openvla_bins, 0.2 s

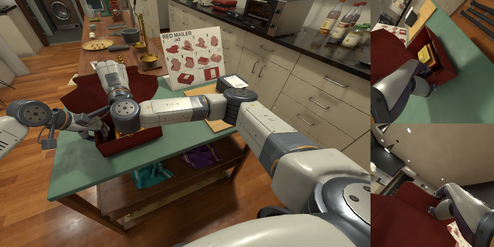R -261 -164 508, -41 -30 86, -18 -90 -40, 0, tips 15 40 123, 25 53 125, 6 52 126, -10 42 57, -22 41 51. L -336 61 585, -12 60 79, -83 37 -41, 5, tips 14 -39 123, 24 -58 125, 6 -60 125, -10 -43 56, -22 -42 51. Base. Camera 1288, 0 -69 -72

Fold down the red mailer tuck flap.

129 132 129 149 120 135 0 128 128 128 128 128 128 128 128 128 128 128 128 128 128 128 128 128 128 128 128 128 0 128 128 128 128 128 128 128 128 128 128 128 128 128 128 128 128 128 128
